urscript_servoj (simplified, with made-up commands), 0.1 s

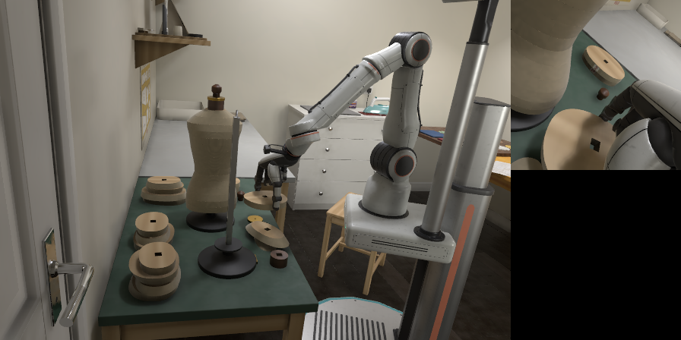R joints -29 -3 138 -65 56 104, 463 86 104, 3 5 -100, 61 -79 -2, 81, tips 21 -1 177, 21 138 178, 9 64 89, -14 60 80, -31 59 72. Torso joints 445. Base. Camera 289 1287 608, 17 -93 -32, -98 -21 8
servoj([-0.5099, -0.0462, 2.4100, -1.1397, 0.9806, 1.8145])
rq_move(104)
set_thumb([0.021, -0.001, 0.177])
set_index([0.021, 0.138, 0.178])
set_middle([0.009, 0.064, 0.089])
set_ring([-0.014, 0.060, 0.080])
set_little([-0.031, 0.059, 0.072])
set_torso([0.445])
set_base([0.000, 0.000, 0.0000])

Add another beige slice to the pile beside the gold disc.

servoj([-0.6562, -0.0033, 2.3605, -1.1036, 1.0609, 1.8092])
rq_move(132)
set_thumb([0.023, 0.044, 0.175])
set_index([0.023, 0.094, 0.179])
set_ring([-0.015, 0.060, 0.079])
set_little([-0.030, 0.058, 0.073])
